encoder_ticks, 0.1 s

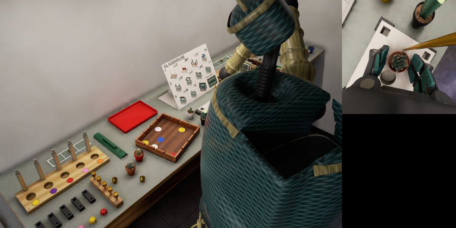R joints 120 30 9 103 -98 -32 125, 733 -437 57, 19 -27 -94, -84 -54 -1, 60. Torso joints 808. Base. Camera -468 555 1134, 70 -35 -62, -45 -89 0
3408,2389,2151,3224,935,1682,3473,60,808,0,0,2048

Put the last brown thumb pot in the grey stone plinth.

3428,2392,2149,3234,950,1675,3456,60,808,0,0,2048
